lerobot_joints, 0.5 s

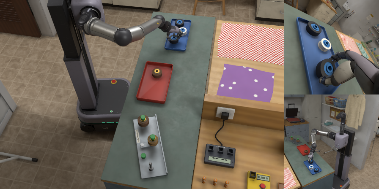R joints 110 46 60 106 -110 -44 52, 547 -86 944, 0 0 -100, 94 33 0, 52, tips 13 7 105, 21 71 106, 5 72 105, -8 34 48. Torso joints 777. Base. Camera 473 -1582 2381, -6 60 -80, 100 1 -7
{"j1.pos": 109.6, "j2.pos": 45.5, "j3.pos": 60.1, "j4.pos": 105.6, "j5.pos": -110.5, "j6.pos": -44.2, "j7.pos": 52.3, "grip.pos": 64, "thumb_x.pos": 12.7, "thumb_y.pos": 7.3, "thumb_z.pos": 104.6, "index_x.pos": 20.5, "index_y.pos": 71.4, "index_z.pos": 105.6, "middle_x.pos": 5.5, "middle_y.pos": 72.0, "middle_z.pos": 105.0, "ring_x.pos": -8.2, "ring_y.pos": 34.4, "ring_z.pos": 48.3, "t1.pos": 777.4, "forward.pos": 0.0, "left.pos": 0.0, "turn_left.pos": 0.0}

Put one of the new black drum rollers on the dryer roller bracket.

{"j1.pos": 119.2, "j2.pos": 57.5, "j3.pos": 60.8, "j4.pos": 108.7, "j5.pos": -100.9, "j6.pos": -51.6, "j7.pos": 42.7, "grip.pos": 46, "thumb_x.pos": 13.4, "thumb_y.pos": 21.5, "thumb_z.pos": 103.4, "index_x.pos": 19.9, "index_y.pos": 64.0, "index_z.pos": 105.4, "middle_x.pos": 5.4, "middle_y.pos": 64.3, "middle_z.pos": 104.0, "ring_x.pos": -8.2, "ring_y.pos": 36.1, "ring_z.pos": 47.2, "t1.pos": 777.6, "forward.pos": 0.0, "left.pos": -0.1, "turn_left.pos": 0.0}
